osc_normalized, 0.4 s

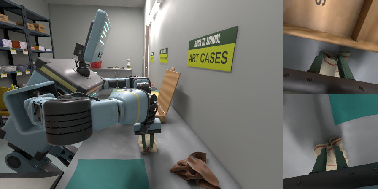R 510 -208 27, 6 10 -99, -99 -10 -7, 22. L 489 16 27, 6 -4 -100, 99 10 5, 36. Base. Camera 495 -791 398, -3 97 -23, 100 3 2

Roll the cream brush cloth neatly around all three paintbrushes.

[-0.004, -0.004, 0.041, 0.000, 0.000, 0.000, 0.60, 0.000, 0.000, 0.040, 0.000, 0.000, 0.000, 0.35, 0.000, 0.000, 0.000]
